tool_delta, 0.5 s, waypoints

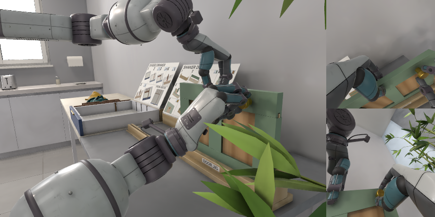R 178 100 505, 87 2 49, 29 -83 -48, 11, tips 22 37 153, 24 80 154, 9 56 78. L 152 86 641, 4 100 -2, -88 3 -47, 14, tips 22 -40 153, 31 -74 155, 6 -75 154. Base. Camera 342, -1 21 98, 100 4 0

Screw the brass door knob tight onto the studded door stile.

R501498501500500500489t501512497i502487496m500500500 L500500499500500500486t501479493i499519493m500507497 B500500500
